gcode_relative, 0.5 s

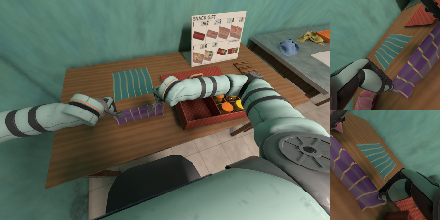R 429 -97 109, -1 0 -100, 99 11 -1, 0, tips 11 31 106, 15 41 105, 4 40 106. L 428 105 110, 0 0 -100, -99 10 0, 0, tips 13 -29 106, 16 -40 105, 4 -41 105. Base. Head -17 52. Camera 133 -22 544, 48 -18 -86, -29 -96 4

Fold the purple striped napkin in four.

T1 G91 G1 X22.7 Y-0.4 Z-24.5
T2 G91 G1 X23.0 Y0.2 Z-24.7
